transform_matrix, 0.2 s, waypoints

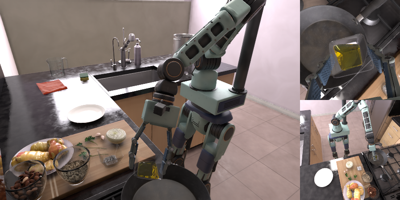R 566 329 143, 42 27 -87, 85 -46 26, 81. Camera 780 692 562, -46 -77 -45, -86 51 1
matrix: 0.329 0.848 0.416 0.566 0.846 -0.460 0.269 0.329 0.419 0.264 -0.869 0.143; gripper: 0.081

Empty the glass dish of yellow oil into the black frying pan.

matrix: 0.264 0.864 0.429 0.570 0.903 -0.377 0.205 0.333 0.339 0.334 -0.880 0.142; gripper: 0.064
